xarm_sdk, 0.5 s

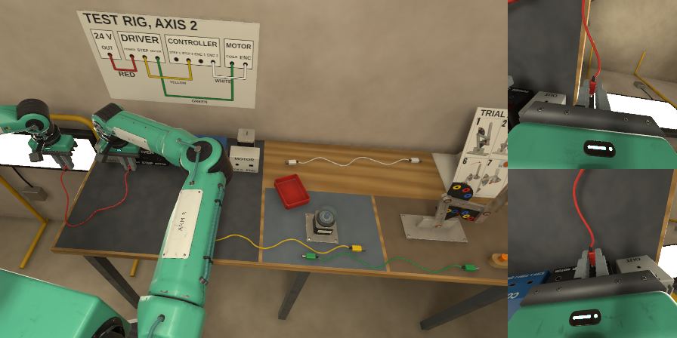R 606 137 44, -1 0 -100, -18 98 0, 12. L 541 315 69, -1 0 -100, -19 98 1, 12. Base. Camera 72 -380 863, 61 11 -79, 24 -97 4
right.set_servo_cartesian([606.4, 137.2, 44.2, -179.9, -0.6, -169.9])
right.set_gripper_position(92)
left.set_servo_cartesian([540.5, 314.8, 68.8, 179.6, -0.5, -169.2])
left.set_gripper_position(92)
base.move(0.0, 0.0, 0.0)

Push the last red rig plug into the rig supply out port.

right.set_servo_cartesian([608.9, 143.9, 45.3, -180.1, 0.0, -169.9])
right.set_gripper_position(0)
left.set_servo_cartesian([540.6, 314.2, 68.8, 179.7, -0.5, -169.2])
left.set_gripper_position(48)
base.move(0.0, 0.1, 0.0)
